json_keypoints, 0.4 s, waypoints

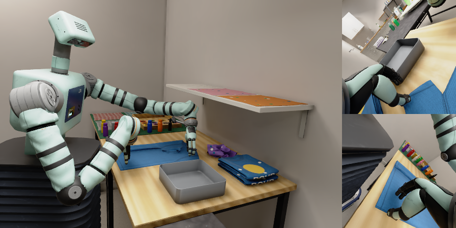R 328 -14 826, 0 0 -100, -10 99 0, 35, tips 12 16 105, 18 63 106, 3 63 105. L 610 23 852, 0 0 -100, -11 99 0, 34, tips 12 -16 105, 18 -63 106, 4 -63 105. Base. Camera 454 -950 1242, 6 97 -22, 100 -6 4
{"right": {"points": [327.8, -13.6, 945.8, 330.7, -41.0, 825.8, 325.0, 13.5, 825.7], "thumb": [12.3, 15.6, 104.8], "index": [17.7, 62.8, 105.5], "middle": [3.2, 63.0, 105.5]}, "left": {"points": [609.9, 23.6, 971.9, 606.7, 50.4, 851.8, 612.7, -3.8, 851.9], "thumb": [12.5, -15.7, 104.7], "index": [17.9, -63.0, 105.9], "middle": [3.9, -62.7, 105.4]}, "base": [0.0, 0.0, 0.000]}

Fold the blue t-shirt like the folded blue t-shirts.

{"right": {"points": [326.2, -13.3, 923.9, 329.4, -40.7, 803.9, 322.8, 13.7, 803.8], "thumb": [12.6, 16.0, 105.0], "index": [17.7, 62.6, 105.5], "middle": [3.3, 62.3, 105.4]}, "left": {"points": [624.4, 22.1, 927.8, 624.2, 49.7, 807.9, 623.4, -4.7, 807.7], "thumb": [12.6, -15.5, 104.7], "middle": [3.9, -62.8, 105.4]}}
